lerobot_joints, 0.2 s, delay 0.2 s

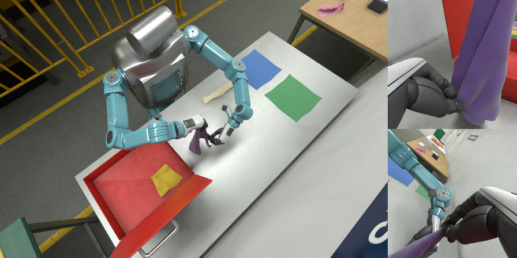R joints 99 30 -48 82 103 -79 -23, 562 -72 328, 7 30 -95, 22 93 31, 0, tips 16 48 123, 23 54 127, 4 44 124. L joints 84 21 -66 67 109 -61 6, 578 -18 129, -49 -51 -71, -73 69 0, 0, tips 13 -41 125, 21 -49 125, 6 -48 126. Torso joints 208. Base. Camera 800 -259 1039, -33 21 -92, 62 78 -4
{"right_j1.pos": 99.3, "right_j2.pos": 29.7, "right_j3.pos": -47.6, "right_j4.pos": 82.0, "right_j5.pos": 103.4, "right_j6.pos": -79.5, "right_j7.pos": -22.5, "right_grip.pos": 0, "right_thumb_x.pos": 15.6, "right_thumb_y.pos": 47.6, "right_thumb_z.pos": 123.4, "right_index_x.pos": 22.6, "right_index_y.pos": 54.0, "right_index_z.pos": 126.6, "right_middle_x.pos": 3.8, "right_middle_y.pos": 43.7, "right_middle_z.pos": 123.8, "left_j1.pos": 84.3, "left_j2.pos": 20.8, "left_j3.pos": -65.5, "left_j4.pos": 67.4, "left_j5.pos": 109.3, "left_j6.pos": -61.2, "left_j7.pos": 5.6, "left_grip.pos": 0, "left_thumb_x.pos": 13.3, "left_thumb_y.pos": -41.5, "left_thumb_z.pos": 125.0, "left_index_x.pos": 21.0, "left_index_y.pos": -48.8, "left_index_z.pos": 125.2, "left_middle_x.pos": 5.9, "left_middle_y.pos": -48.4, "left_middle_z.pos": 125.8, "t1.pos": 207.7, "forward.pos": 0.0, "left.pos": 0.0, "turn_left.pos": 0.0}

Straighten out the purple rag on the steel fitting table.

{"right_j1.pos": 99.4, "right_j2.pos": 30.9, "right_j3.pos": -49.3, "right_j4.pos": 85.0, "right_j5.pos": 98.1, "right_j6.pos": -76.1, "right_j7.pos": -15.0, "right_grip.pos": 0, "right_thumb_x.pos": 18.6, "right_thumb_y.pos": 73.6, "right_thumb_z.pos": 109.6, "right_index_x.pos": 19.1, "right_index_y.pos": 31.0, "right_index_z.pos": 115.9, "right_middle_x.pos": 5.1, "right_middle_y.pos": 37.3, "right_middle_z.pos": 119.5, "left_j1.pos": 86.6, "left_j2.pos": 26.1, "left_j3.pos": -66.4, "left_j4.pos": 73.9, "left_j5.pos": 104.5, "left_j6.pos": -58.7, "left_j7.pos": 11.8, "left_grip.pos": 0, "left_thumb_x.pos": 18.4, "left_thumb_y.pos": -74.2, "left_thumb_z.pos": 108.7, "left_index_x.pos": 18.8, "left_index_y.pos": -28.0, "left_index_z.pos": 114.5, "left_middle_x.pos": 5.0, "left_middle_y.pos": -37.6, "left_middle_z.pos": 119.6, "t1.pos": 207.7, "forward.pos": 0.0, "left.pos": 0.0, "turn_left.pos": 0.0}
